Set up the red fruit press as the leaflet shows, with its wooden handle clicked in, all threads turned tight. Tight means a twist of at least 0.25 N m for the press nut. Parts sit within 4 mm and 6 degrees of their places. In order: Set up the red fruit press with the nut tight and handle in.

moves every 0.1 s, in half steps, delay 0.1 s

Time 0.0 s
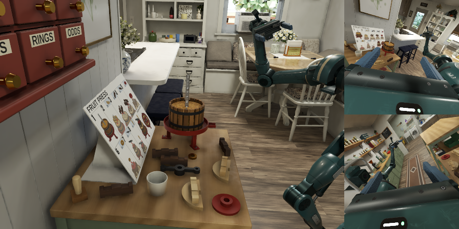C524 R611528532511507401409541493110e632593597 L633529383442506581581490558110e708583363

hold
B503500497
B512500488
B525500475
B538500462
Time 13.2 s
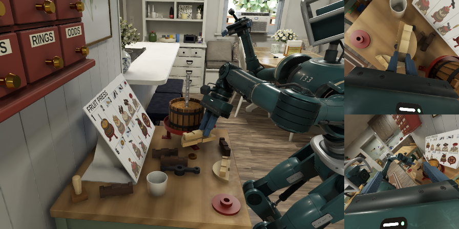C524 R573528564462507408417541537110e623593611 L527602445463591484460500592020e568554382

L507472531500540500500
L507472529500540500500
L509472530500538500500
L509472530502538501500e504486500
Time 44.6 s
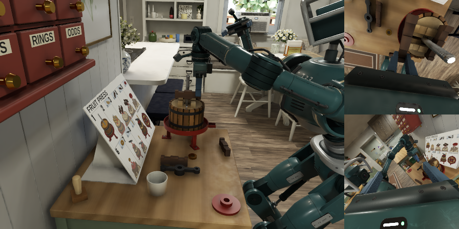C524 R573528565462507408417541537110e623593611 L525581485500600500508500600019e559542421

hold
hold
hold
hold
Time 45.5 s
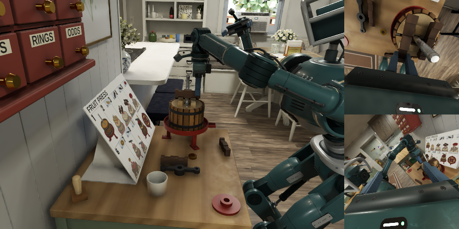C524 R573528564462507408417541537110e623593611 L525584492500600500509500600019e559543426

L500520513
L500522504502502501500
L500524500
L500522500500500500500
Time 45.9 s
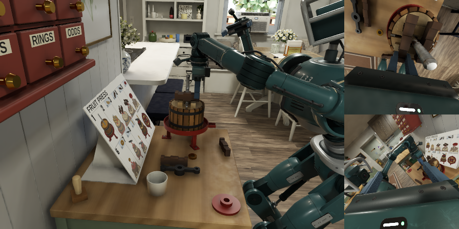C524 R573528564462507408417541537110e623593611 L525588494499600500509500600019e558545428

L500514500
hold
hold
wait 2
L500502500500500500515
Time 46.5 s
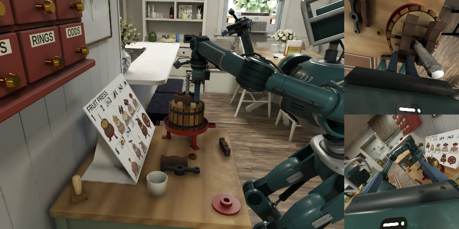C524 R573528564462507408417541537110e623593611 L525590494499600500509500600019e558546427

hold
hold
hold
hold
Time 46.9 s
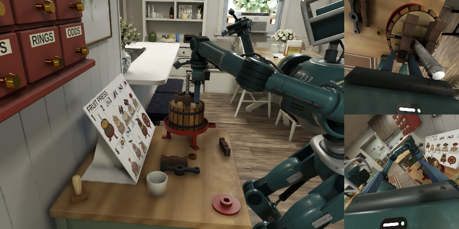C524 R573528564462507408417541537110e623593611 L525591494499600500509500600034e558546427

hold
L500476500500500500495
L503452495
L518444474501500507500
L529460450500500513500
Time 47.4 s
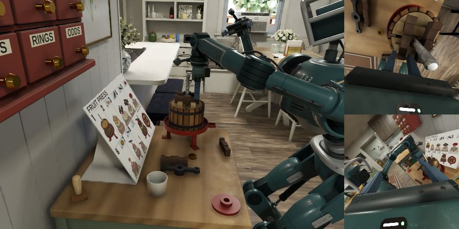C524 R573528564462507408417541537110e623593611 L525586494499600500509500600029e559544428

L518502431501500519500
L501546426503500520500
L484574426503500520500e508524407
L476580429502500522500
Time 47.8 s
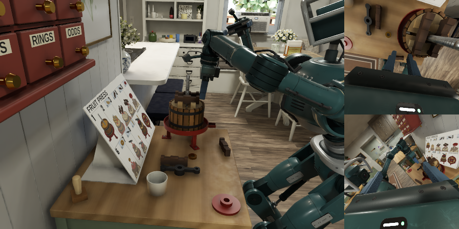C524 R573528565462507408417541537110e623593611 L529585481487599501509500600029e560542411

L471580435500500521500
L469582439501500519500
L466582439501500519500
L466580439503500520500
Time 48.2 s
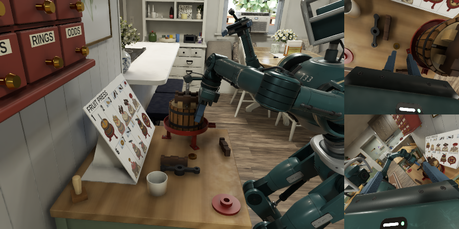C524 R573528565462507408417541537110e623593611 L523602467472596503509500600029e563550395

L467578442503500520500
L470572446501500519500
L477556458502500514500
L484540471502500510500
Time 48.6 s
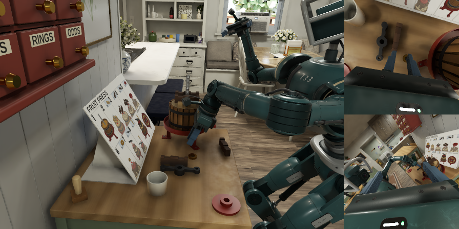C524 R573528564462507408417541537110e623593611 L516619455459591504509500600029e566559384

L490520484
L497508494499500502500
L500500500
hold
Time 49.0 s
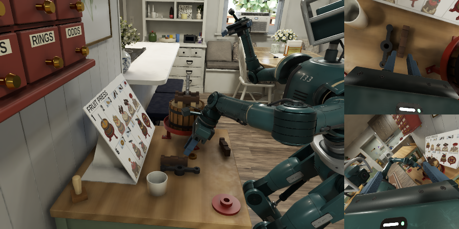C524 R573528564462507408417541537110e623593611 L514624450455589504509500600029e568562380

L499502502
L495512502
L488526501
L484534501e492508511
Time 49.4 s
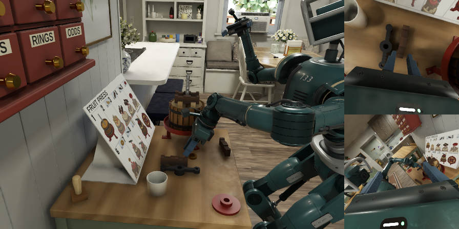C524 R573528564462507408417541537110e623593611 L513626451455589504509500600029e568563381

L481536501
L483532502
L488526501
L494514499
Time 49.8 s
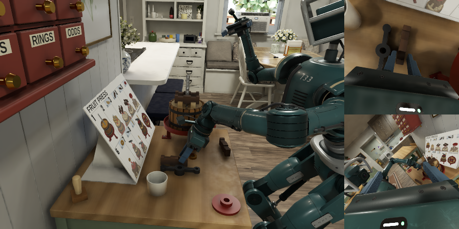C524 R573528564462507408417541537110e623593611 L509633451455589504509500600029e566565383

hold
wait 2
L500500500500500500471
hold
hold
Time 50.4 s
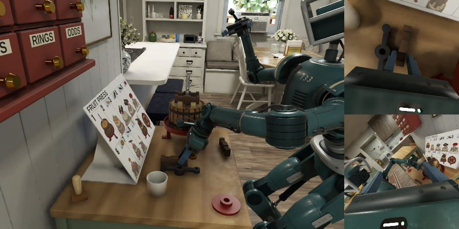C524 R573528564462507408417541537110e623593611 L509635451455589504509500600028e566566383

hold
hold
hold
L499486502
L498460504500502500500
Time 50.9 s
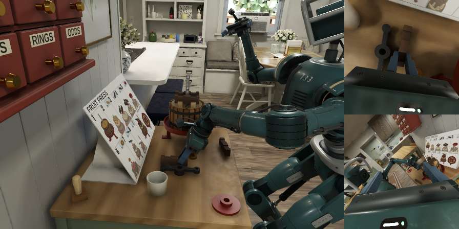C524 R573528564462507408417541537110e623593611 L509634451455589504509500600019e566566384

L493438512500512500500
L489432526500526500500
L484434535500534500500
L484438539500538500500
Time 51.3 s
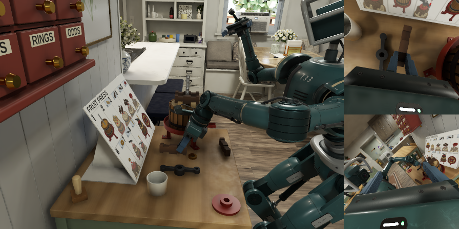C524 R573528564462507408417541537110e623593611 L507622455456589510522500598019e566562383

L484442539500540500500
L484442539500540500500
L484442539500540500500
L486444540500540500500
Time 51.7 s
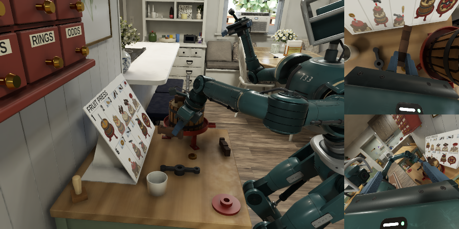C524 R573528564462507408417541537110e623593611 L504610463460589522548500587019e565558386

L484444539502540501500
L485444537502540501500
L488444536500540500500
L488446539500540500500
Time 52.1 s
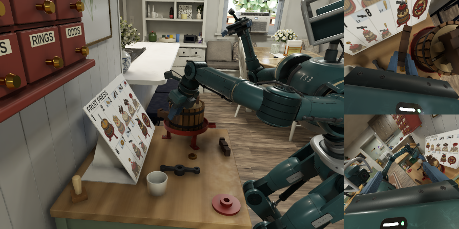C524 R573528564462507408417541537110e623593611 L501597471468589533572500570019e563556392

L490448540500538500500
L493450539500538500500
L495450540500540500500
L497454539500540500500
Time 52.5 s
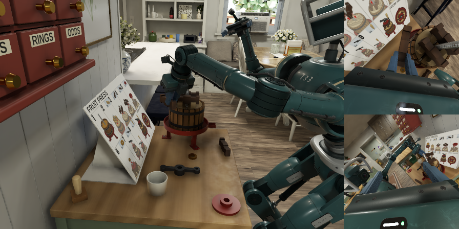C524 R573528564462507408417541537110e623593611 L499586479480589541589499546019e559554401

L501458541499540502500
L506460544499540502500
L513466545500538500500
L518474543500536500500
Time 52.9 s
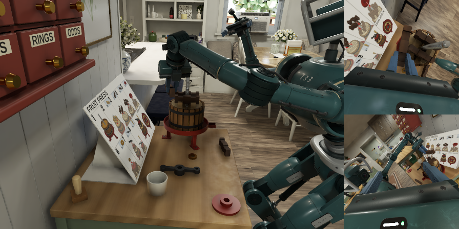C524 R573528564462507408417541537110e623593611 L499577488492589544598500518019e557551414

L521484538500532500500
L520492531500526500500
L517496520500516500500
hold
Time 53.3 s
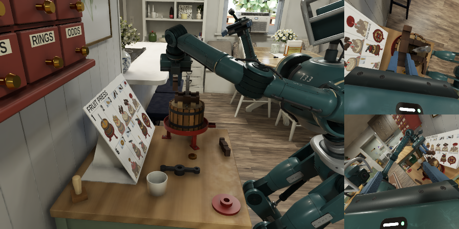C524 R573528564462507408417541537110e623593611 L504574496502589545600500497019e557550424

L502500501
hold
hold
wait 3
L498500499500502500500
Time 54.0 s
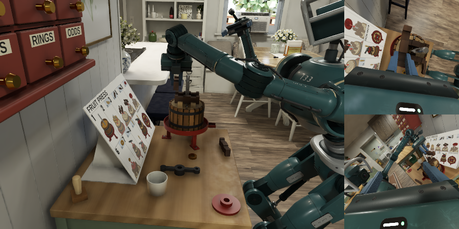C524 R573528564462507408417541537110e623593611 L504574496502589545600500496019e557550425

hold
hold
hold
L513510500
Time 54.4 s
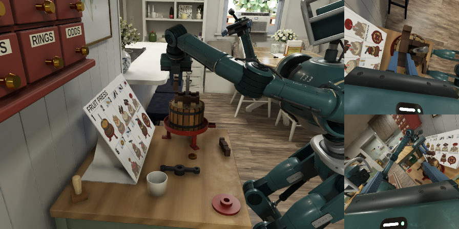C524 R573528564462507408417541537110e623593611 L504574496502589545600500495019e557550425

L524520501502502501500
L525522500
L521520500501502498500
L512520502501502498500
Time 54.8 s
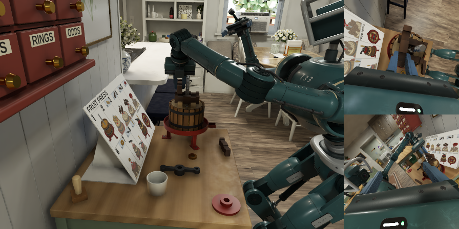C524 R573528564462507408417541537110e623593611 L508578496502589546600500494019e556552420

L504524500
L500526500
L500522500e498506495
L500514500e501500494
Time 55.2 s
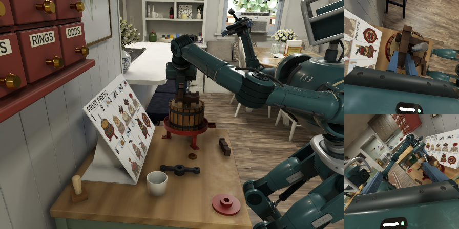C524 R573528564462507408417541537110e623593611 L509583496503589546600500493019e556554418

hold
hold
hold
L500504500500500500515
hold
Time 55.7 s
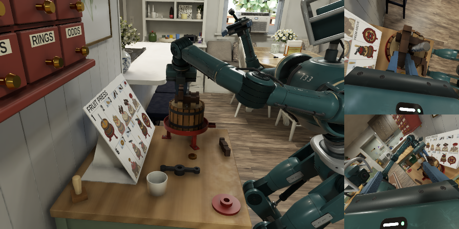C524 R573528564462507408417541537110e623593611 L509584496503589546600500493019e556554417

hold
hold
hold
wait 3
L499476488500500500506
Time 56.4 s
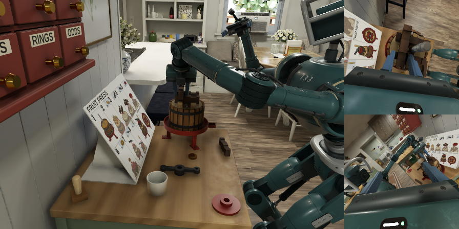C524 R573528564462507408417541537110e623593611 L509584496503589546600500493034e556555417

L505454473
L529454459498498499500
L559478452498496499500
L574518453497494501500
